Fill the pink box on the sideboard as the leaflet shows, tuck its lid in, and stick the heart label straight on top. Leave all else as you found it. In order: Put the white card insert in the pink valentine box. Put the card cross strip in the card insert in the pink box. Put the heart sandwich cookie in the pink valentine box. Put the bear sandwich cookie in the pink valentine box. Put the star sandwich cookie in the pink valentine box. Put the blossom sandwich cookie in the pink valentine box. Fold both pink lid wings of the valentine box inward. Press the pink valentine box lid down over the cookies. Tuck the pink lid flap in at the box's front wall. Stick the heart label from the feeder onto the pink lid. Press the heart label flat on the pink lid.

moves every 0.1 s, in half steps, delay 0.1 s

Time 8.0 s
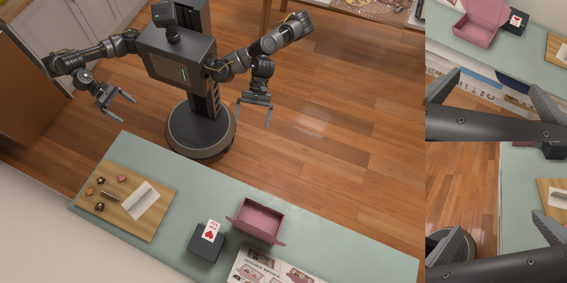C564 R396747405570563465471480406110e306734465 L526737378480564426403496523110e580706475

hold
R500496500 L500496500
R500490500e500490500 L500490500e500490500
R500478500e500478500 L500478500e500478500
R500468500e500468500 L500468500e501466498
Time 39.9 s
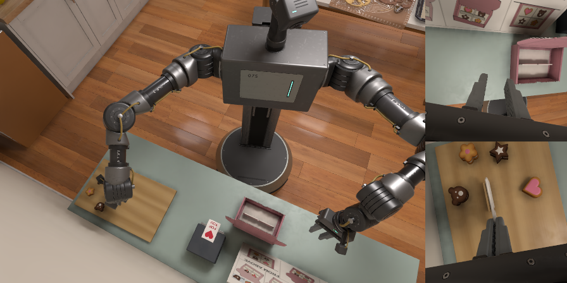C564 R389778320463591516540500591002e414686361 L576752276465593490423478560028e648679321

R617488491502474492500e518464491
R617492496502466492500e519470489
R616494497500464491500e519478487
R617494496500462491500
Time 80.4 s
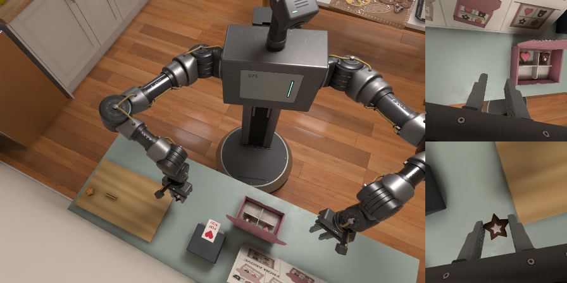C564 R452774314487596477414501551038e413683363 L576752276465593490423478560028e648679321

R610498477e597472431
R610498477497496501500e601482435
R612500478497496501500e601496441
R612500478497496501500e604500448
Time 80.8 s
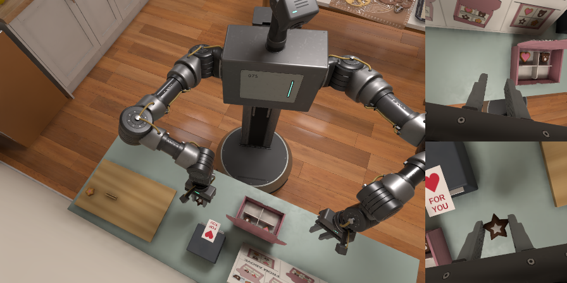C564 R478773309487596474412501548038e437679345 L576752276465593490423478560028e648679321

R612502478497496501500
R612504478497496501500
R611504480497496501500e614488470
R611506480497498501500e619486477
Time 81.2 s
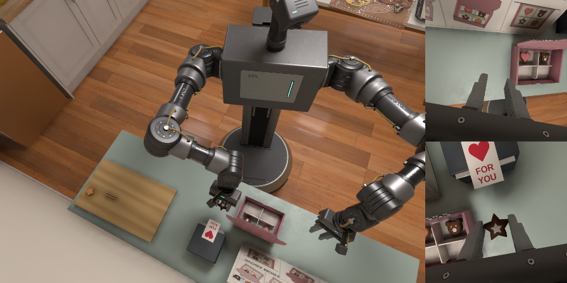C564 R501774304486595473411500546038e460679337 L576753276465593490423478560028e648679321

R610506479496498503500e617498482
R611510480497498501500e610514488
R610512479
R610514479
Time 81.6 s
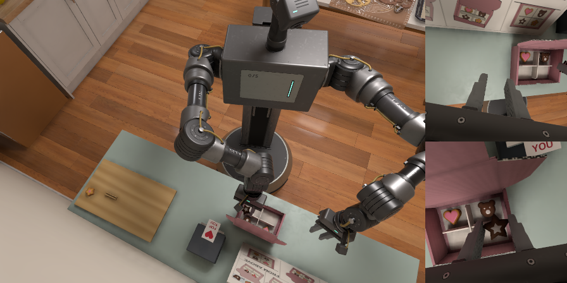C564 R523776300486595472411500545038e483680334 L576753276465593490423478560028e648679321

R606514477
R590516478
R568516479
R535510486
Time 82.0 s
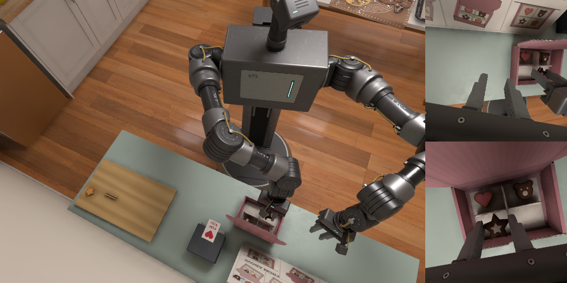C564 R542780295486595472411500545038e502686336 L576753276465593490423478560028e648679321

hold
R498500499
hold
hold
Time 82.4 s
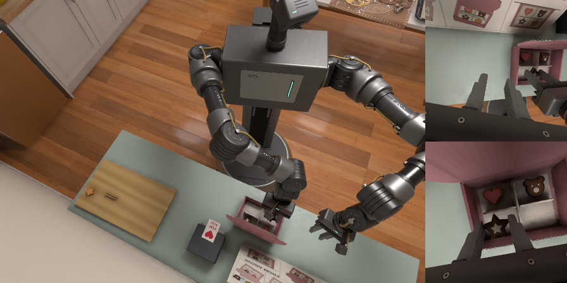C564 R543780294486595471411501545038e504687336 L576752276465593490423478560028e648679321

R502516505
R504532511
R502542510
R500542504
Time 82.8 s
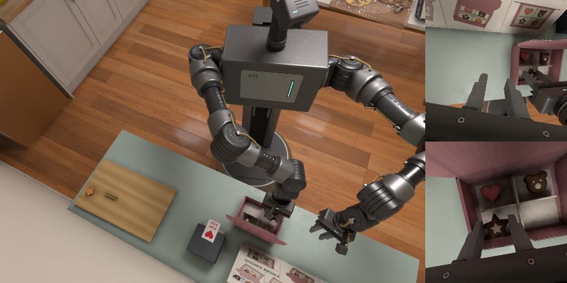C564 R544785296486595471411500545038e504691336 L576753276465593490423478560028e648679321

R500540500
R500536500
R500526500
R500516500
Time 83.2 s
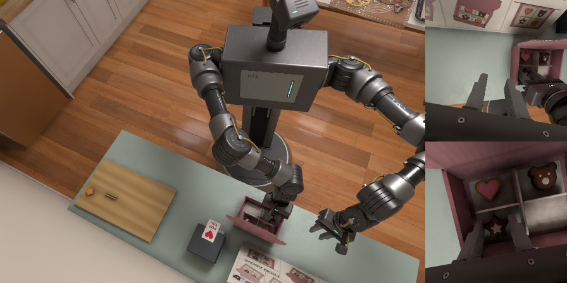C564 R544793296486595471411500545038e505696336 L576753276465593490423478560028e648679321

hold
R499502502500500500510
R499502502500500500504
hold
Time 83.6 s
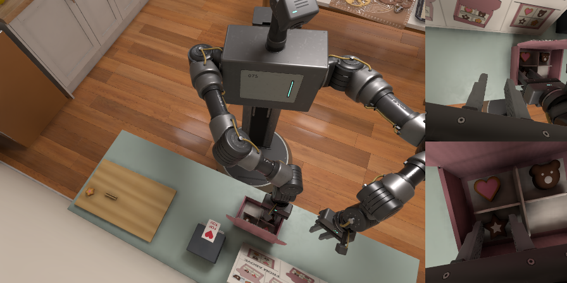C564 R544794296486595471411500545047e506697336 L576752276465593490423478560028e648679321

R500500500500500500496
R500498500
hold
hold
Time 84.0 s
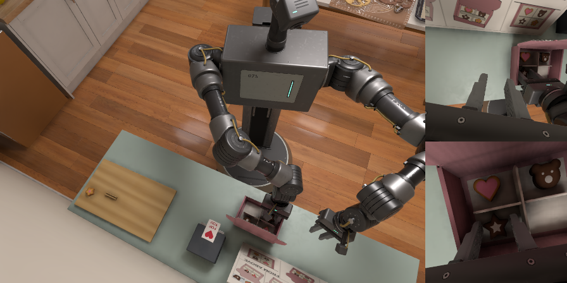C564 R544794296486595471411500545044e506697336 L576752276465593490423478560028e648679321

hold
R498474499
R497446501
R495428502
R487426505
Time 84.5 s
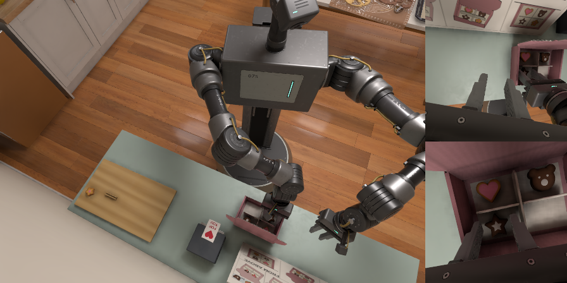C564 R544787296486595471411500545044e504691335 L576753276465593490423478560028e648679321

R450440512
R413456521
R389474525
R382484524500498500500e389462501
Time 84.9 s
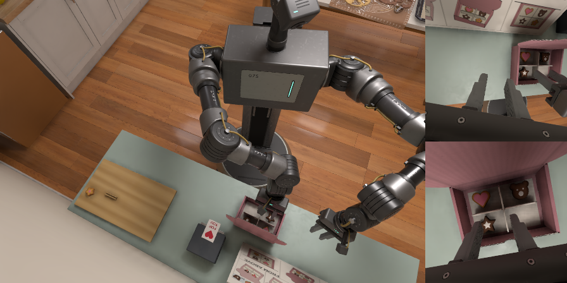C564 R532775299486595471411501545044e487682334 L576753276465593490423478560028e648679321

R381490523500496500500e390466508
R382492524502496501503
R385496523502496501500
R381498521502496501504
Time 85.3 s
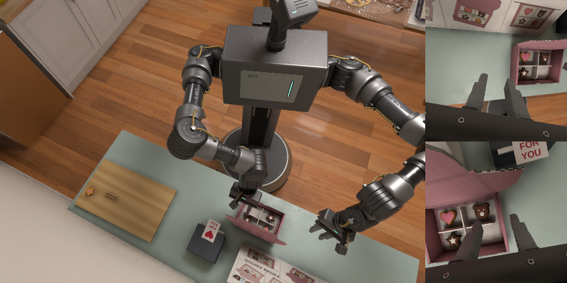C564 R508773304487595470409501542044e464676337 L576752276465593490423478560028e648679321

R382498520
R381498517500496500500e391492539
R381500517500496500500e389496547
R381500517500496500504e392498555
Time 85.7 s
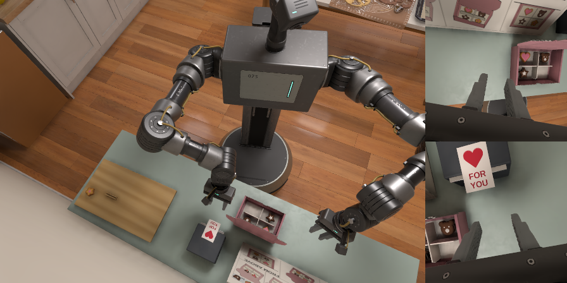C564 R484773307487595470408501540048e441675345 L576752276465593490423478560028e648679321

R381500517502496501500
R380500514502496501500
R382502515500496500500
R382502515500496500503
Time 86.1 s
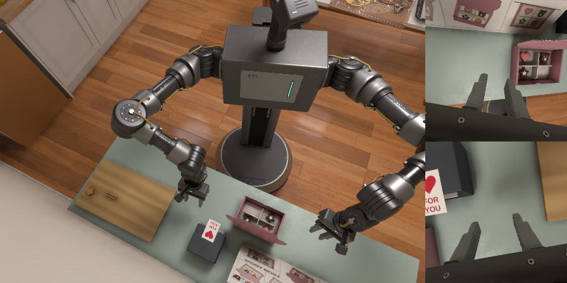C564 R460773311488595470407500537052e420677358 L576753276465593490423478560028e648679321

R380502514500496500500
R381500512500496500500
R381500512e429530586
R383500513500496500500e438528584
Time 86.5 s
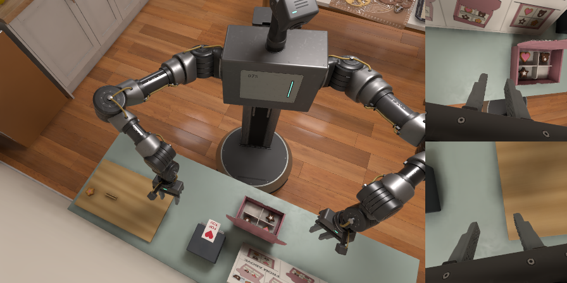C564 R436773314489595470406500534055e403681376 L576752276465593490423478560028e648679321

R380502514e450522578
R383502513499496502500e460526572
R382502515499496502500
R382502515500496500500
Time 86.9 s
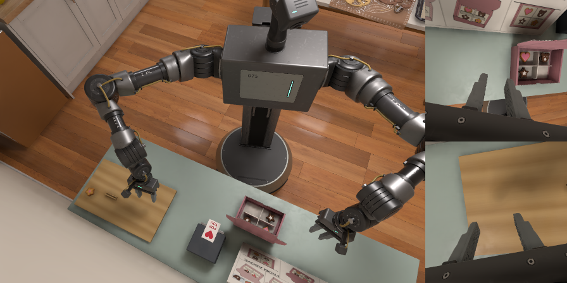C564 R411774316490595470405500532055e394687391 L576753276465593490423478560028e648679321

R382500515500496500500
R383502518499496502500
R385502519499496502500
R384502520
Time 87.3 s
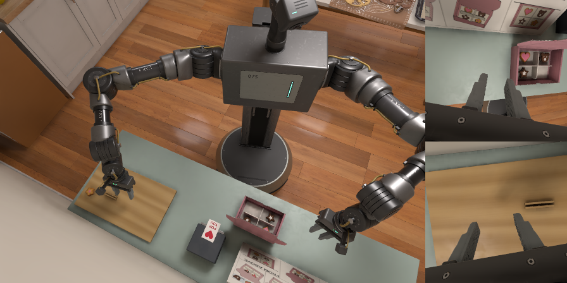C564 R387774320491595469404500529055e391690400 L576752276465593490423478560028e648679321

R383502522500496500500e494504517
R382504524e497504505
R382506524499496502500e499512497
R389512525499496502500
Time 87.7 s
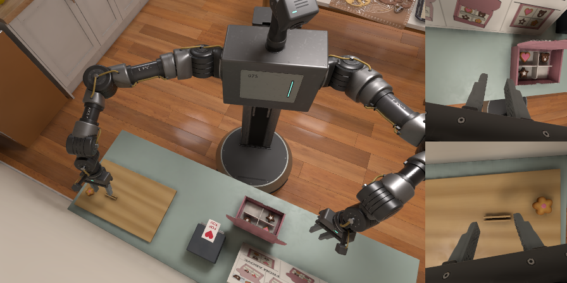C564 R363775325492595469404501526055e390691401 L576752276465593490423478560028e648679321

R409516523
R434518518499498502500
R464514510
hold
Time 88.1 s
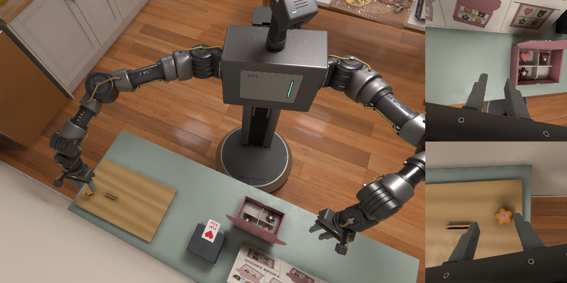C564 R346778329493595469403500524055e392695397 L576752276465593490423478560028e648679321

hold
hold
hold
R499518497500498500500
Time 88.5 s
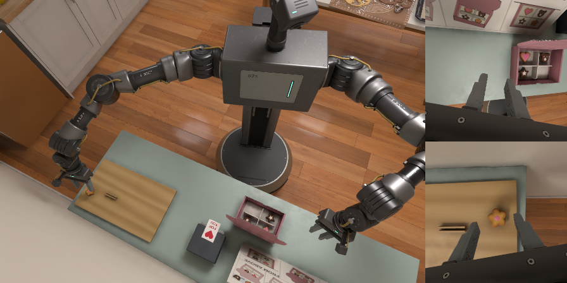C564 R346779329492595468403500524055e391695397 L576752276465593490423478560028e648679321

R498536495
R499550493500498500500
R499548493500498500500
R500542496
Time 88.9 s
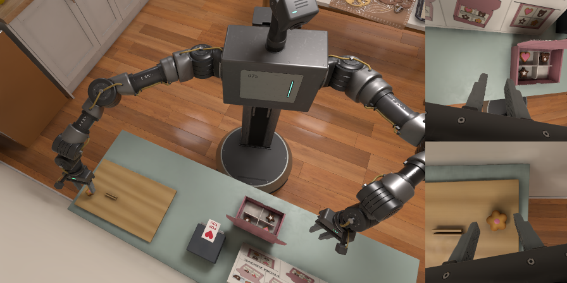C564 R345785328493595468403500523055e392699394 L576752276465593490423478560028e648679321

R502532496
R500516500
R500506500
R500500500
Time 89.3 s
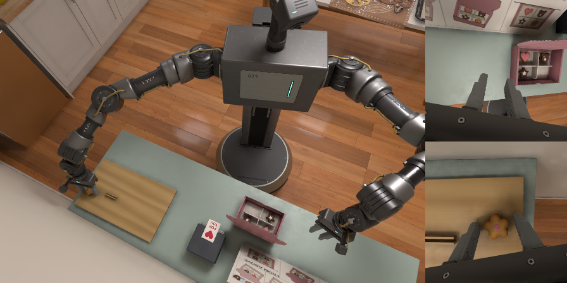C564 R345792328493595468403500522055e394703391 L576752276465593490423478560028e648679321

R500500500500500500496
hold
hold
R500498500500500500496
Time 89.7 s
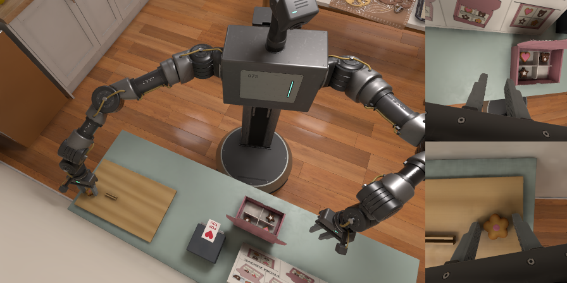C564 R345792328493595468403500522051e394703391 L576752276465593490423478560028e648679321

hold
R500498500500500500496
hold
R502500501500500500496
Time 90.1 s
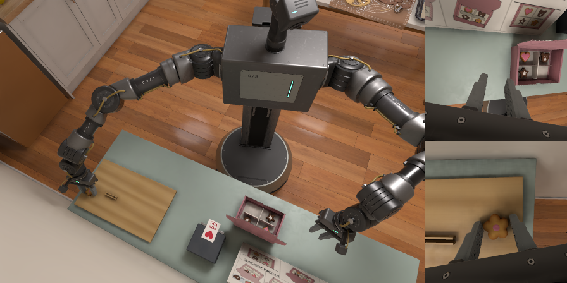C564 R345791328493595468403500522043e394703391 L576752276465593490423478560028e648679321

hold
R500500500500500500496
hold
hold
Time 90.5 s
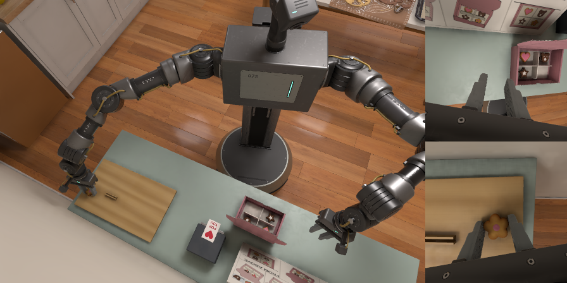C564 R345792328493595468403500522038e394703391 L576752276465593490423478560028e648679321

hold
R500500500500500500496
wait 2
R512476497
R529456494
R562456490
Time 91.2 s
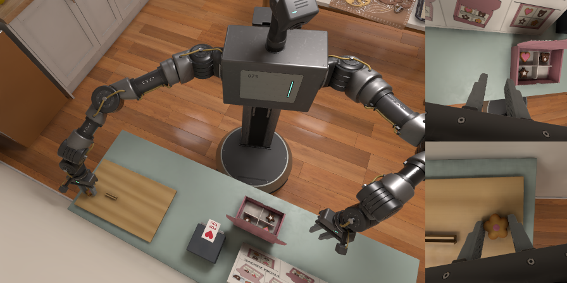C564 R347789327493595468403500522038e392700394 L576753276465593490423478560028e648679321

R594470485
R610480479
R612486478
R610490479
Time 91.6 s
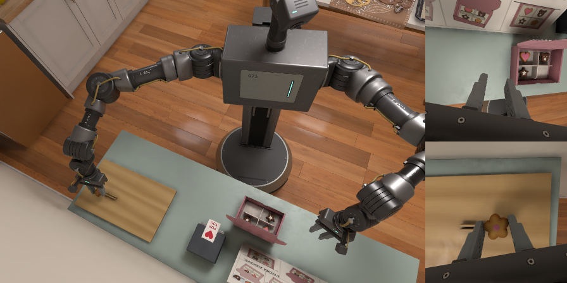C564 R366783323492595468403500522038e390696401 L576752276465593490423478560028e648679321

R611490480e502486496
R613486481
R613484481
R611484481
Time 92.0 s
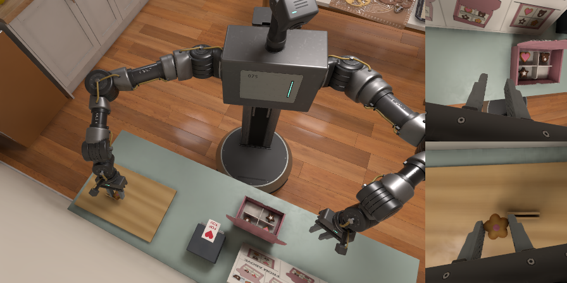C564 R388780319492595468403500522038e391693398 L576752276465593490423478560028e648679321

R612486482
R611484484501502498500
R611484486501506498500e524484445
R612482487500510500500e533476436
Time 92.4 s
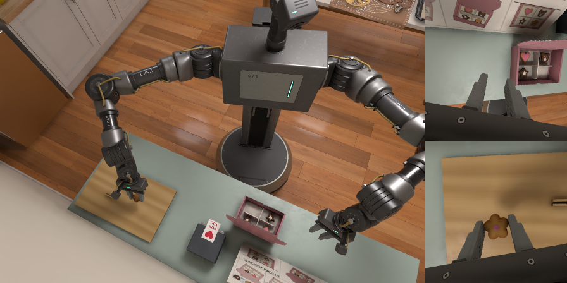C564 R411777316493595468403500524038e395691389 L576752276465593490423478560028e648679321

R610484488500514500500
R609484490500516500500
R612484489501516498500
R611488490503516499500
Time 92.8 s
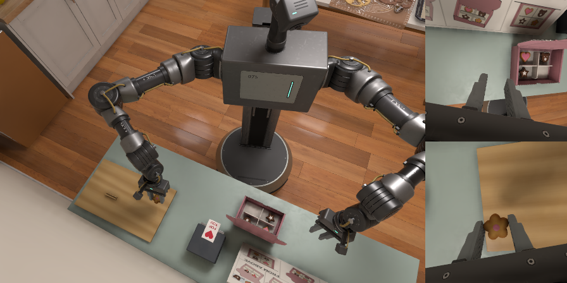C564 R434774313489594469406500533038e404687374 L576752276465593490423478560028e648679321

R610488492502516501500e575476412
R612490493500516500500e588460413
R612492493500512500500e593460420
R613496494e601464426
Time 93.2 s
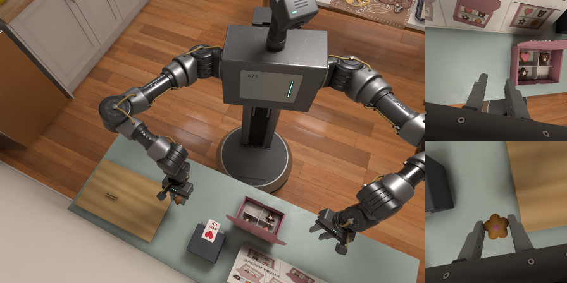C564 R453772311486595471409500542038e415683361 L576752276465593490423478560028e648679321

R613498494500502500500e604468434
R613500496e603482440
R613502496e603494447
R613508496e606498453
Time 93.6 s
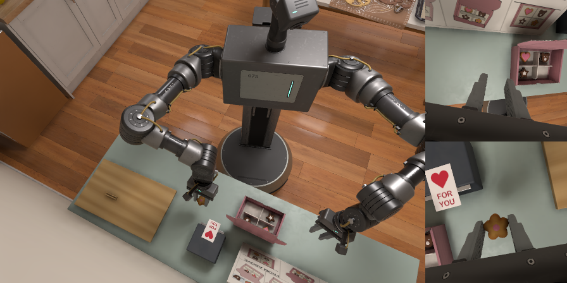C564 R479771310485595471411500545038e442677344 L576752276465593490423478560028e648679321

R613510494e616490460
R613514494e622492467
R613516494e617502473
R612520493
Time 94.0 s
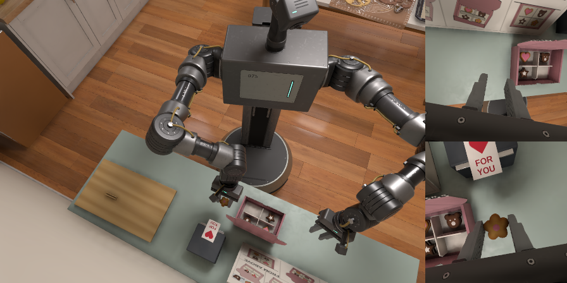C564 R500773309485595471411500545038e460675338 L576753276465593490423478560028e648679321

R608524491
R587526488
R563524488
R536514490
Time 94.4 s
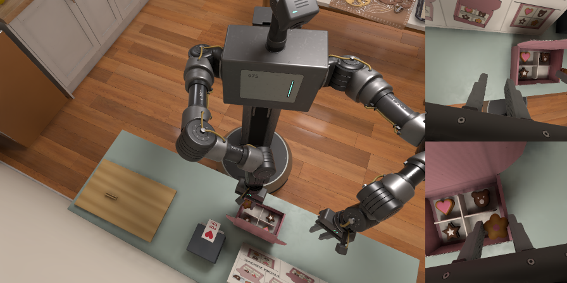C564 R522779306485595471411500545038e483682334 L576753276465593490423478560028e648679321

hold
R500500500
hold
hold
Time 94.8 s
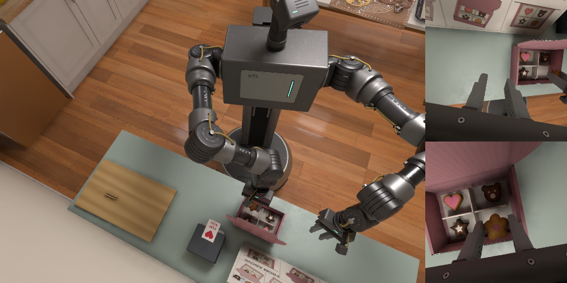C564 R525780305486595471411500545038e485683334 L576752276465593490423478560028e648679321

R500514500
R502530501
R501542503
R499544502
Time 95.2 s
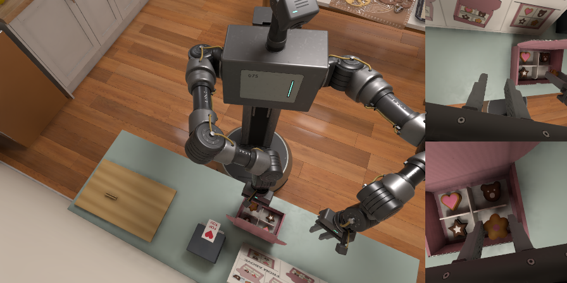C564 R526784306486595471411500545038e486687333 L576752276465593490423478560028e648679321

R498540499
R500536500
R500526500
R499516502
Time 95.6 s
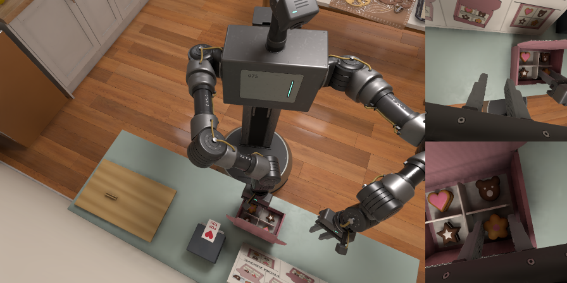C564 R526792306486595471411500545038e486692333 L576753276465593490423478560028e648679321

hold
R500502500500502500510
R500500500500502500504
hold
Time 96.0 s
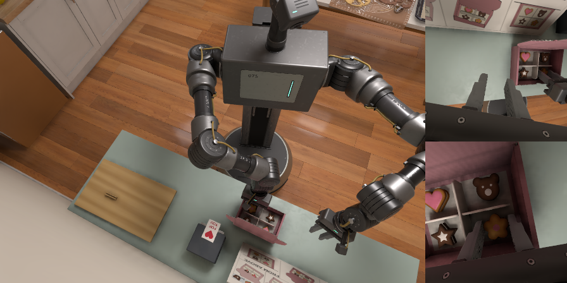C564 R525794305485595471411500545040e487693333 L576752276465593490423478560028e648679321

hold
hold
hold
R500476500 L486498498496520494500
R500450500e498456504 L470496493490544489500
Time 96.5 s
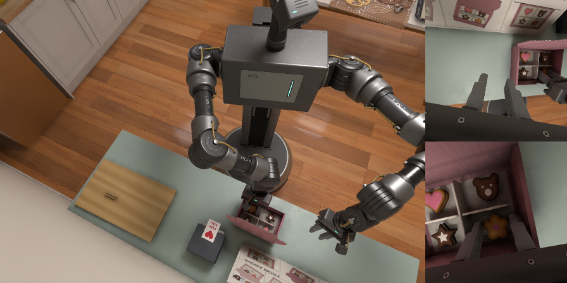C564 R526792305485595471411500546042e486692333 L576753276466594491426479564028e647678320

R500434500500498500500 L457494488487562485500
R497432501502494501500 L451494488486570482497
R496438500506482501500 L449494487486574482500
R490446498512466503496 L451494488487574485500
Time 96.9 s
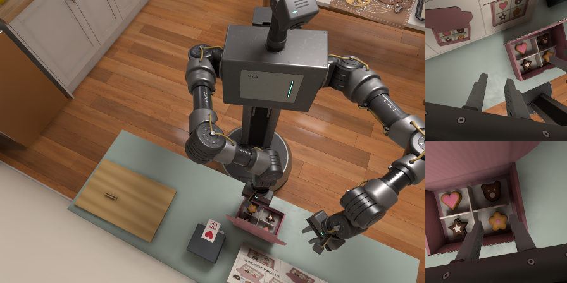C564 R525779305487595472408499540042e484681334 L566751273474596497462493592026e630673316

R485444495514448504500 L454496489491568487500
R478436494515438505500 L459496489494562488500
R473428496515430505496 L464496492495556491500
R470426499516428503500 L467496491496552494500
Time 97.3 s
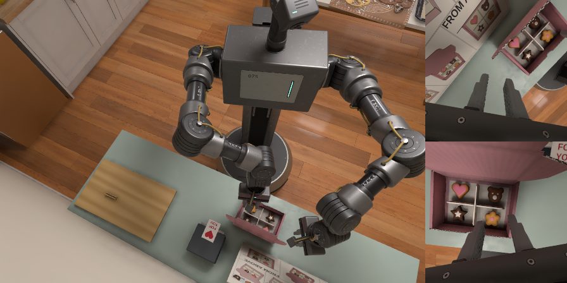C564 R521766304494597477400494499035e474670337 L557751271481598502507499600025e612669315

R469428501513428502496e445440527 L470496493496546494500
R467434500511430501500e449444529 L470496493496544494500
R461446493509436500496 L474498494498540495500
R459460485507442499500 L480498495499532497500
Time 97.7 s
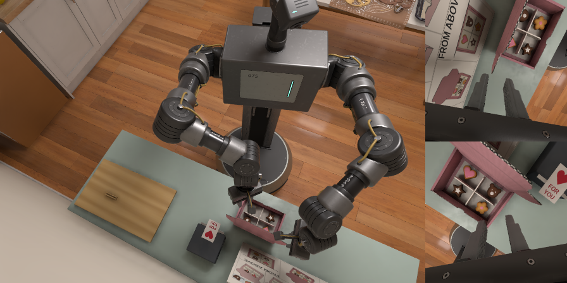C564 R514753304502599484412495452027e463659343 L552750270487599505538500593025e599667316

R458478476505446498500 L488500497499518497500
R460488472505450498500 L496500498
R464496469504452497500
R464498469504454497500
